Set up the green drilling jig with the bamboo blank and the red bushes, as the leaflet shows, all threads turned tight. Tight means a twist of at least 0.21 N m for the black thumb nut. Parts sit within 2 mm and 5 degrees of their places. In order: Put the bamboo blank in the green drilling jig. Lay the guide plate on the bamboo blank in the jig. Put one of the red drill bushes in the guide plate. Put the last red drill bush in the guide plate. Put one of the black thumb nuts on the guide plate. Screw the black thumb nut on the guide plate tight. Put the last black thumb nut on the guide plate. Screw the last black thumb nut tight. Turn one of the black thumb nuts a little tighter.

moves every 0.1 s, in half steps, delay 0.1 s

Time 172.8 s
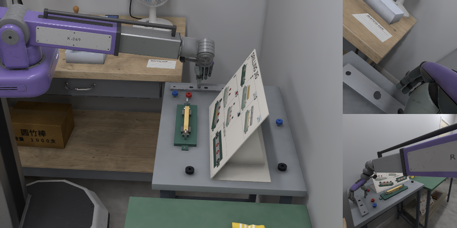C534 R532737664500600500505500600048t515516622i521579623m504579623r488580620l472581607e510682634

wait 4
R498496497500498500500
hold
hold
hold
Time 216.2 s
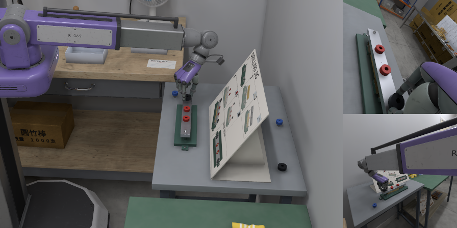C534 R518731624500600500425500434006t514528622i516565623m507533570r492529564l483531556e512677642

R499496498t501504499i501496499
Rt499500500i500501500r500500501
R499494498t500499500r500500501
R499496498r500500499
R500498500500494500500t500499500i500501500r500500499
R500500500500456500500t500497500i500503500m500500501r499500500
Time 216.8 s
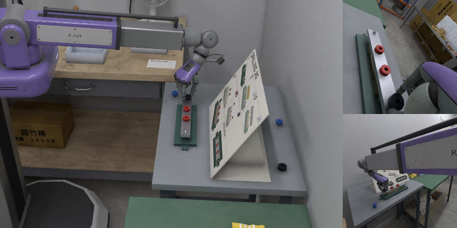C534 R518730624500600500425500434009t514526622i516567623m507533570r492529564l483531556e512677642

R500500500500414500500t501493500i500509500m500500505r500500503l500500505
R497500500500386500500t501493500i499511500m500501505r499501506l499500506
R497498500499378498500i499508500m499502511l500499508
R496496498499378498500i499502500m499503509l500500506
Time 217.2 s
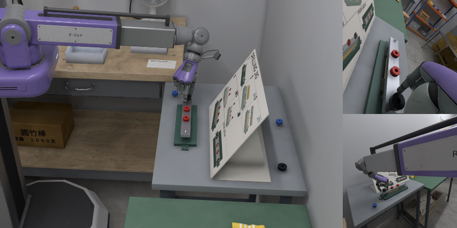C534 R519731624499600500463500407018t515520622i516575623m507533574r492529568l483531560e502677647

R496496498500380497500m500501505r500500505
R497498500500380497500m500501503r500500505
R497498500500380497500m500501503l500501502
R499498498500380497500r500501503l500501502
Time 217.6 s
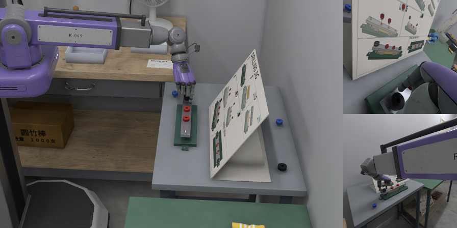C534 R519731624499600500543501410023t515518622i515577623m507535582r492530574l482531565e479676643

R498498497500380497500m500501503r500502503l500501505
R498496497500386497500
R498496497502392496500m500501502
R499496496503396498500
